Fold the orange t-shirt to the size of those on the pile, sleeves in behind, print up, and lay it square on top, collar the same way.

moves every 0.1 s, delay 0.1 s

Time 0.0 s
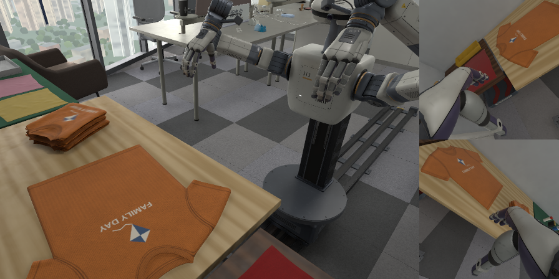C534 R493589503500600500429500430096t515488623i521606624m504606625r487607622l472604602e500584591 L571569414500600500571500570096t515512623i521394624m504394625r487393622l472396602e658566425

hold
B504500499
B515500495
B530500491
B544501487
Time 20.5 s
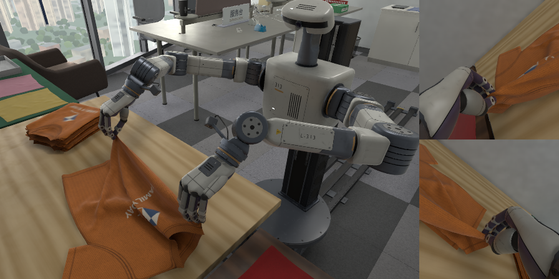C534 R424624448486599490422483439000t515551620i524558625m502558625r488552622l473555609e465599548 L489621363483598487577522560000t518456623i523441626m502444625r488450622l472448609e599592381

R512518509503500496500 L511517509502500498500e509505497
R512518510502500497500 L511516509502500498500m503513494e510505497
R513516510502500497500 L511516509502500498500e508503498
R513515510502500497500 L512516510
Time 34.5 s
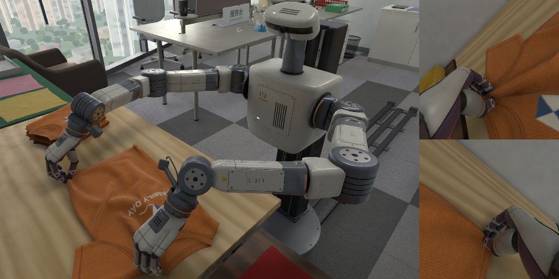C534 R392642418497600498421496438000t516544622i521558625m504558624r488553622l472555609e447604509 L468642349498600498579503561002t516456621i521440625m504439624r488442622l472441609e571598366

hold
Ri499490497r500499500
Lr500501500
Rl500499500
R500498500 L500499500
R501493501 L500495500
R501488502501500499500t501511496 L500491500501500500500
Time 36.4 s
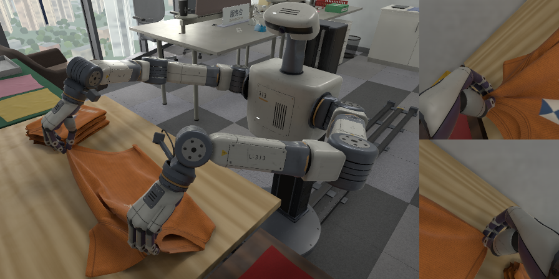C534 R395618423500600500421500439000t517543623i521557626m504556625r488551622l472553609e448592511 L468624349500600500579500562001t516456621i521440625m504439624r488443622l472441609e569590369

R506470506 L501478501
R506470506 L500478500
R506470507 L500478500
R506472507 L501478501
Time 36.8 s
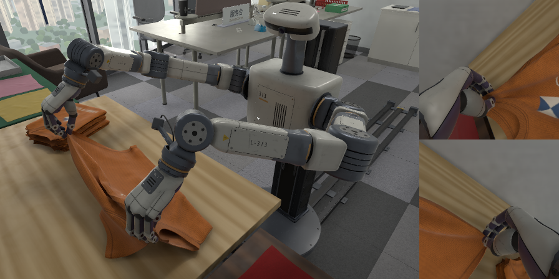C534 R398605426500600500421500438000t517543623i521557626m504556625r488551622l472553609e450586511 L468615349500600500579500562001t516456621i521440625m504439624r488443622l472441609e568586371

R507472506 L501479501
R507473506 L501480501
R506473506 L501480500
R506474506 L501480500
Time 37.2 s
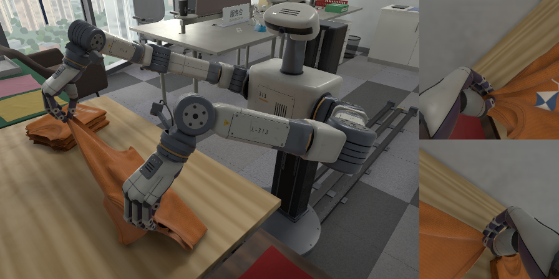C534 R400595428500600500421500438000t517543623i521557626m504556625r488551622l472553609e451581511 L468608350500600500579500562001t516456621i521440625m504439624r488443622l472441609e567582372

R506475506 L501481501
R506477506 L501483501
R505479506 L501484501
R505481505 L500486500e498489506
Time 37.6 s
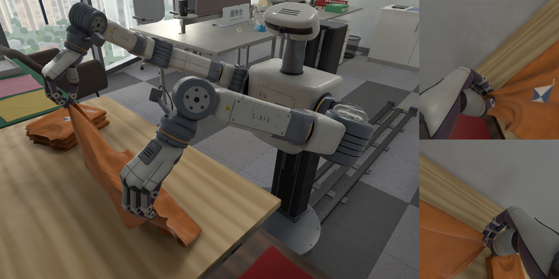C534 R403584431500600500421500438000t517543623i521557626m504556625r488551622l472553609e453576511 L469599350500600500579500562001t516456621i521440625m504439624r488443622l472441609e565579374

R504484504 L500487500e498491505
R503488503 L501490500
hold
L500499500
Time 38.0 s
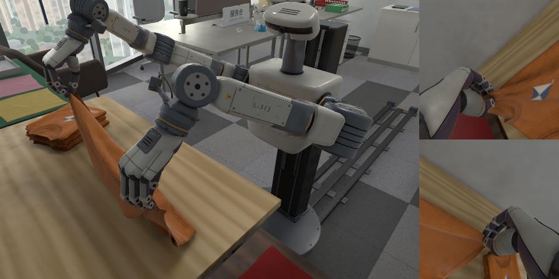C534 R404577432500600500421500438000t517543623i521557626m504556625r488551622l472553609e455573510 L469594350500600500579500561001t516456621i521440625m504439624r488443622l472441609e565576376

hold
hold
L500500500
hold
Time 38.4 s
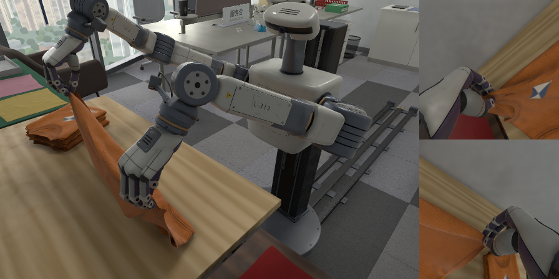C534 R405577432500600500421500438000t517543623i521557626m504556625r488551622l472553609e455572510 L469594350500600500579500562001t516456621i521440625m504439624r488443622l472441609e565576376

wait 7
R500497500 L500497500
R500492500e500493500 L500492500e500492500
R501485500e500486500 L500485500e501485500
R501479501e500479501 L501479500e501479500
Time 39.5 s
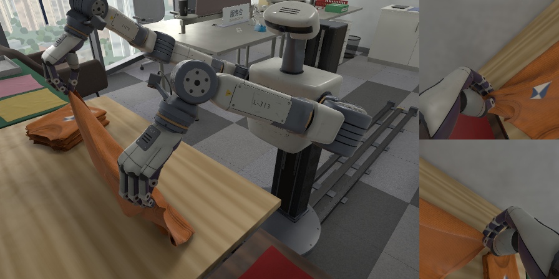C534 R404576432500600500421500438000t517543623i521557626m504556625r488551622l472553609e455572510 L469593350500600500579500562002t516456621i521440625m504439624r488443622l472441609e564575376

R500475501e502476498 L501475500e499477501
R500472500e503474497 L500472500e499475502
R500473500e502475497 L500473500e499475502
R500477500e500477499 L500477500e500478500
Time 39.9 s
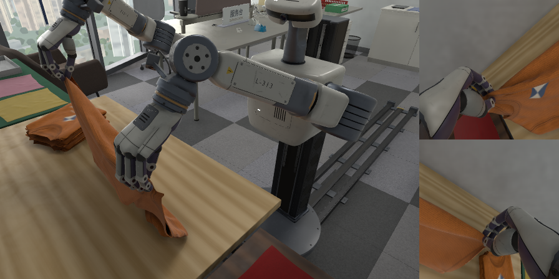C534 R405565432500600500421500438000t517543623i521557626m504556625r488551622l472553609e456563509 L469582350500600500579500561002t516456621i521440625m504439624r488443622l472441609e564566377

R500478500e500478500 L500478500e500478499
R500478500e500477500 L500478500e500477499
R500478500e500478501 L500478500e501478500
R500477501e500478500 L500477500e500478500
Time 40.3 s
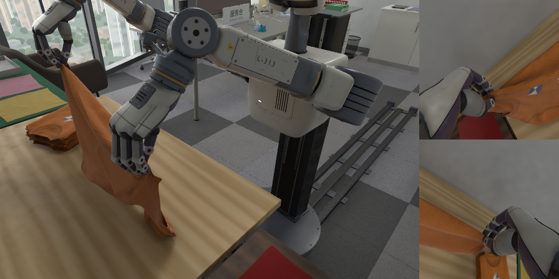C534 R405558432500600500421500438000t517543623i521557626m504556625r488551622l472553609e456554509 L469574350500600500579500561002t516456621i521440625m504439624r488443622l472441609e564557377

R500478500e500478500 L500478500e500478499
R500478500e500477500 L500478500e501477500
R500478500e500478500 L500478500e501478500
R500477500e500477500 L500477499e500477500
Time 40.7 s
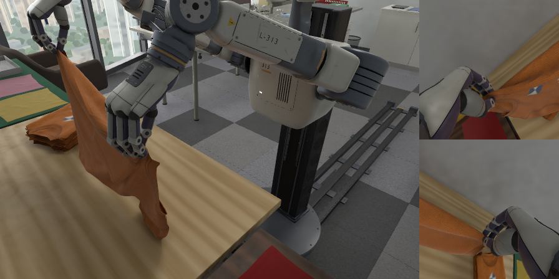C534 R405549432500600500421500438000t517543623i521557626m504556625r488551622l472553609e456545509 L469566350500600500579500562002t516456621i521440625m504439624r488443622l472441609e564549377

R500476500e500477500 L500476500e500477500
R500477500e500476500 L500477500e501477499
R500477500e500477500 L500477500e501477499
R500477500e500477500 L501477500e501477500
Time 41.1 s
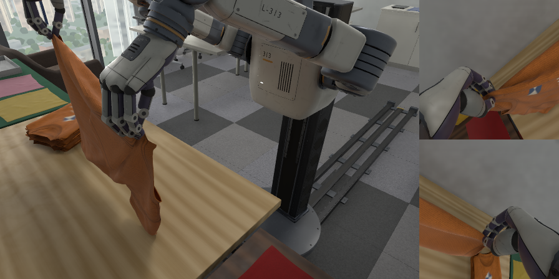C534 R405539432500600500421500438000t517543623i521557626m504556625r488551622l472553609e456536509 L469556350500600500579500561002t516456621i521440625m504439624r488443622l472441609e564540377

R500478500e499478501 L500478500e501478499
R500483500e497481504 L500483500e502480497
R500490501e497488504 L500490500e502487498
hold
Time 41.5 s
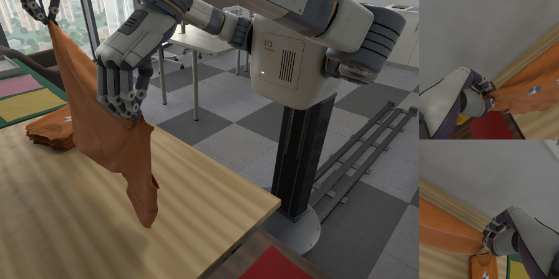C534 R405531432500600500421500438000t517543623i521557626m504556625r488551622l472553609e455528510 L469548350500600500579500562002t516456621i521440625m504439624r488443622l472441609e564531376

hold
hold
hold
hold
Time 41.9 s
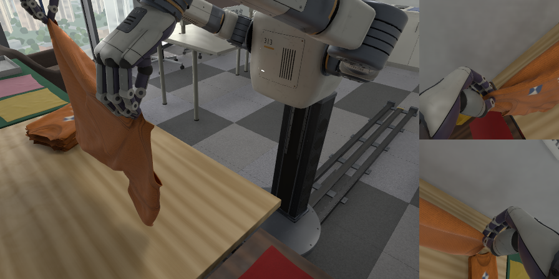C534 R404531432500600500421500438000t517543623i521557626m504556625r488551622l472553609e455526510 L469548350500600500579500562002t516456622i521440625m504439624r488443622l472441609e565530376

hold
hold
R496502496 L497503497
R493504493 L494507494
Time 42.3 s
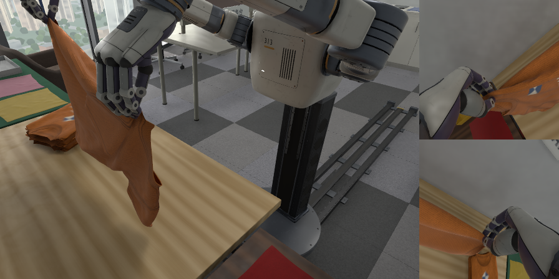C534 R405531432500600500421500438000t517543623i521557626m504556625r488551622l472553609e455526510 L469548350500600500579500562002t516456622i521440625m504439624r488443622l472441609e564530376

R492506491 L492510493
R493506493 L492510493
R497506497 L495509496
R501505502 L499508499
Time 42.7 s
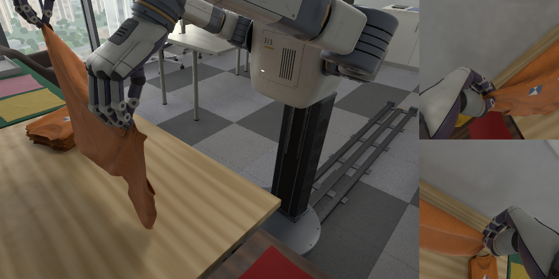C534 R402533429500600500421500438000t517543623i521558626m504556625r488551622l472553609e456527506 L466551347500600500579500562002t516456622i521440625m504439624r488443622l472441609e562531377

R506504506 L504507503
R509505508 L508507506
R513506510 L512506509
R516506513 L515506511
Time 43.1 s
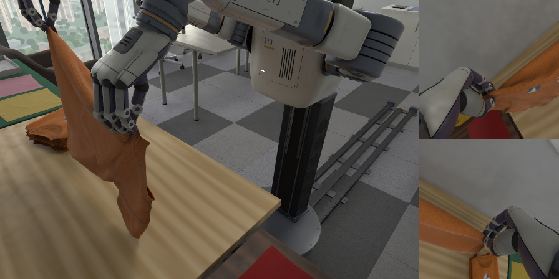C534 R404535432499600500421500438000t517543623i521558626m504556625r488551622l472553609e454528510 L467554349500600500579500562002t516456622i521440625m504439624r488443622l472441609e564533375

R519506515 L518506514
R520506516 L520506516e525499490
R520508516500500499500 L521506517501500500500
R519508516 L520507516
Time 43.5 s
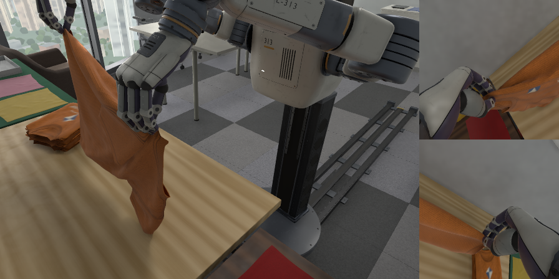C534 R411538437499600500421499438000t517543623i521558626m504556625r488551622l472553609e451531520 L474557354500600499579501562002t516456622i521440625m504439624r488443622l472441609e572534371

R517510514 L518509515
R515511513 L516511513
R514514512 L515513512
R514515511 L515515511
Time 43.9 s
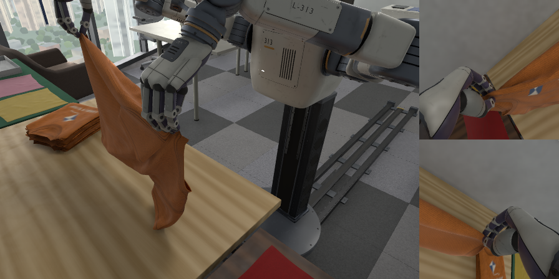C534 R418542442500600500421500439000t517543623i521558626m504556625r488551622l472553609e449534528 L481561360500600500579500562002t516456622i521440625m504439624r488443622l472441609e580535367

R514517510 L514517511
R513517511 L513518511
R513518511 L513519511
R513518511 L514518511
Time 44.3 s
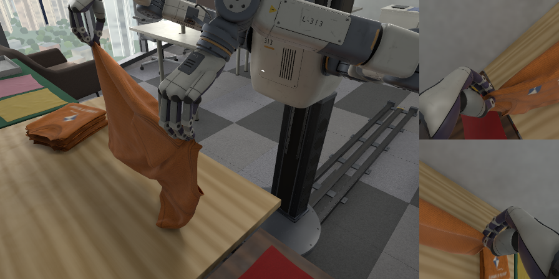C534 R423549446500600500421500439000t517543623i521558626m504556625r488551622l472553609e448538535 L487567364500600500579500562002t516456622i521440625m504439624r488443622l472441609e586538365

R514517511 L515517511e516505496
R515515512 L515516512e515503497
R516514513 L515515513
R516513513 L516514513
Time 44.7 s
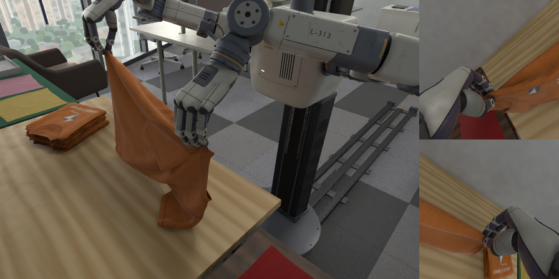C534 R429555451500600500421500439000t517543623i521558626m504556625r488551622l472553609e448541541 L493574368500600500579500562002t516456622i521440625m504439624r488443622l472441609e592540363

R516513513 L517514513
R516513513 L517514513
R516513513 L516513513
R515512512 L515512513
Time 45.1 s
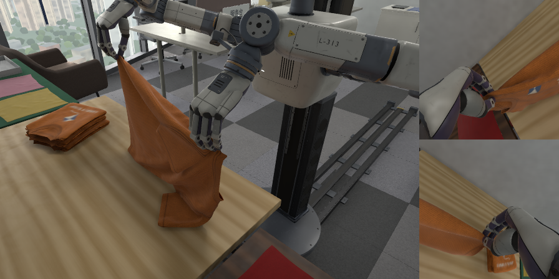C534 R435561456500600500421500439000t517543623i521558626m504556625r488551622l472553609e448544547 L499579373500600500579500562002t516456622i521440625m504439624r488443622l472441609e597543362

R515512512 L515512512
R514512512 L515513512
R514513511 L514513511
R513513511 L514513511e510501500
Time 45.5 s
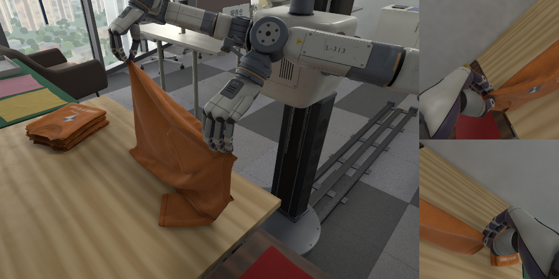C534 R441565460500600500421500439000t517543623i521558626m504556625r488551622l472553609e449546552 L504584377500600500579500562002t516456622i521440625m504439624r488443622l472441609e601545361

R513513510 L513513510
R512512510 L513512510
R512511510 L512512509
R511511509 L511511509
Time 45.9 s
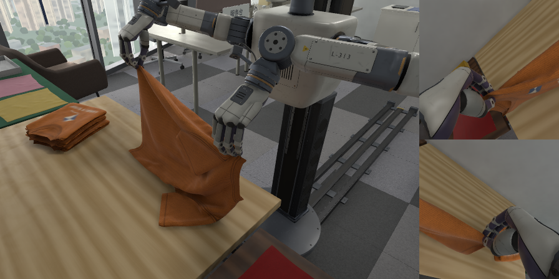C534 R446570464500600500421500439000t517543623i521558626m504556625r488551622l472553609e450549557 L510589381500600500579500562002t516456622i521440625m504439624r488443622l472441609e605546361

R510511508 L510511509
R510510508 L510510508
R509509507 L509510508
R508509507 L509509507
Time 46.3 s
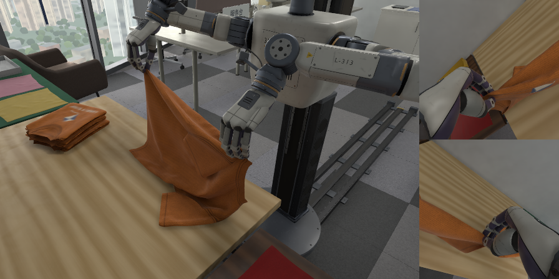C534 R450574467500600500421500439000t517543623i521558626m504556625r488551622l472553609e451550560 L514593385500600500579500562002t516456622i521440625m504439624r488443622l472441609e608548361

R508508506 L508509506
R507507505 L507507505
R504504503 L504504503
hold
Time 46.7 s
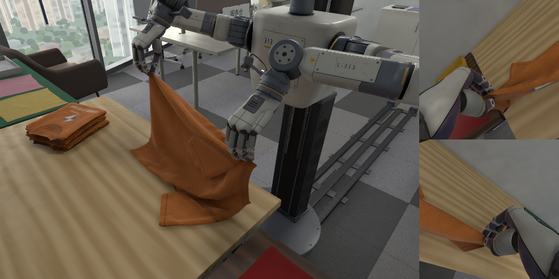C534 R453577469500600500421500439000t517543623i521558626m504556625r488551622l472553609e452552563 L517596387500600500579500562002t516456622i521440625m504439624r488443622l472441609e610549361

hold
R500500500 L500500500
hold
hold
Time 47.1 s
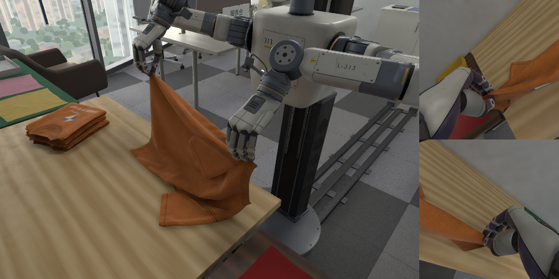C534 R453578470500600500421500439000t517543623i521557626m504556625r488551622l472553609e452552563 L517597388500600500579500562002t516456622i521440625m504439624r488443622l472441609e610550361

L500500500
hold
R500499500
hold
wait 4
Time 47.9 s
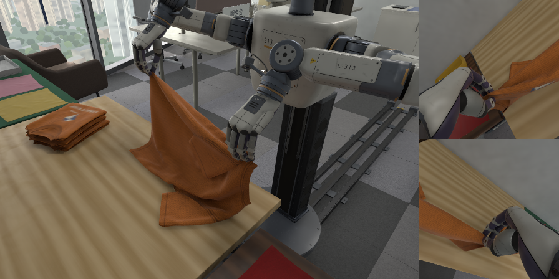C534 R453577470500600500421500439000t517543623i521557626m504556625r488551622l472553609e452552563 L517597388500600500579500562002t516456622i521440625m504439624r488443622l472441609e610550361

R497502498501500499500 L498501499501500499500
R494504495 L496502497502500498500
R491507493502500498500 L494504495502500497500
R490507492502500498500 L493504495502500497500
R489507491502500497500e498497493 L493504494502500497500
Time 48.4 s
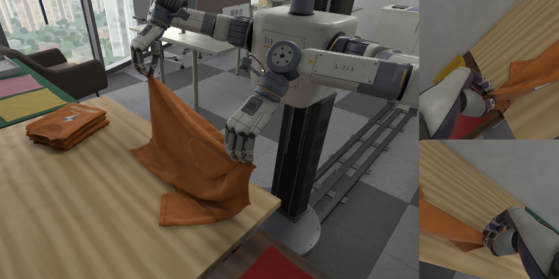C534 R452579468502600502421502439000t517543623i521557626m504556625r488551622l472553609e451552561 L516598387502600502579497562002t516456622i521440625m504439624r488443622l472441609e608550361

R488508490502500497500e497499492 L493505494503500497500
R487509490502500497500e497500491 L493506494503500496500
R487511490502500497500 L492506493503500496500
R486512489502500498500 L491507493503500496500
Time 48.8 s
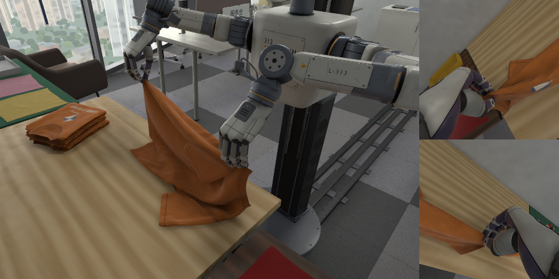C534 R447582465506600504421507439000t516543623i521557626m504556625r488551622l472553609e450552558 L514599385507600506578491561002t516456622i521440625m504440624r488443622l472441609e605550360

R486512489 L491507493503500496500
R485513488501500499500 L491508493503500497500
R484515487501500498500 L491509492503500497500
R484516487 L490510492503500497500
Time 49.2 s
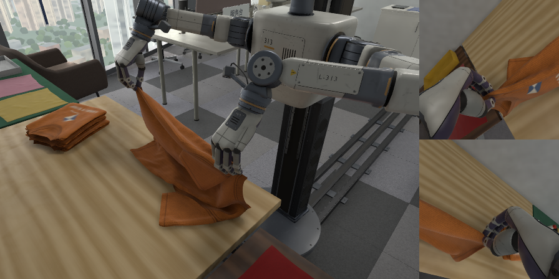C534 R442587461508599507422511439000t516543623i521557626m504556625r488551622l472553609e448553554 L510602382512599510578484561002t516456622i521440625m504440624r488443622l472441609e601551360

R484517487501500498500 L490510492503500497500e487500501
R484517487501500499500 L490510492503500497500
R483518487502500499500 L490511492502500497500
R483519486501500499500 L490512492503500496500
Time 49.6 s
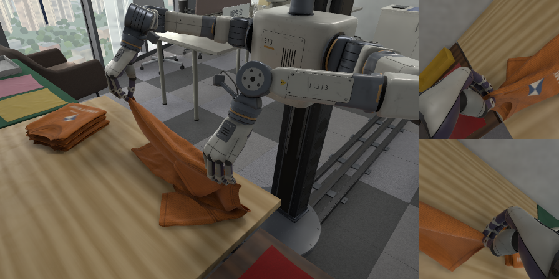C534 R436592456511599508422514439000t516543623i521557626m504556625r488551622l472553609e447556549 L507606380516598513577479560002t516457622i521440625m504440624r488443622l472441609e597551360

R483520486501500498500 L490513491503500496500
R483520486501500498500 L489513491503500497500
R482520486 L489513491502500497500
R482520486 L489514492502500497500
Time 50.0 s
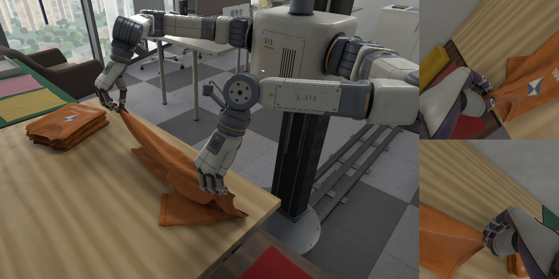C534 R430600451513599510422517439000t516543623i521557626m504556625r488551622l472553609e446558543 L503610376521596517576473559002t516457622i521440625m504440624r488443622l472441609e592554361

R482521486 L489514491
R483521486 L489514491501500499500
R483522486 L489514490i499507498
R483522486 L488514491501500499500
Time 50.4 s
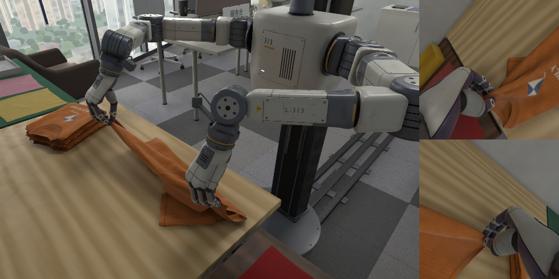C534 R422609445514598511423518439000t516543623i521557626m504556625r488551622l472553609e445561538 L498616373525595520575469558002t516457622i521440625m504440624r488443622l472441609e587556361

R483521487 L488515491
R484521487 L488515491l501501500
R484521487 L489515491500500500500e487503503
R485521488e501506485 L490515492e489505503
